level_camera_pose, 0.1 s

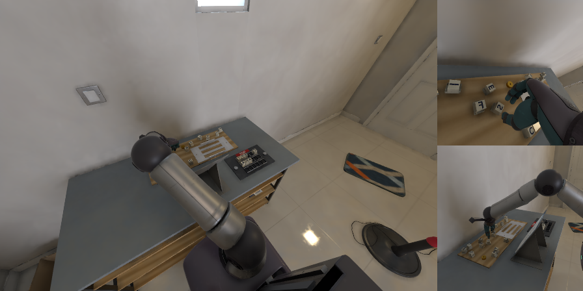R -298 683 641, 0 100 0, 28 0 96, 25, tips 15 27 124, 23 67 126, 6 67 125, -10 40 66, -21 39 59. Base. Head -31 44. Camera 1518, 0 70 71, 100 0 0
R425671410500600500528500596025t500500500i500500500m500500500r500500500l500500500 B500500500 E500500

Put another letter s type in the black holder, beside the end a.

R426671410500600500528500596025r500500499l501499499
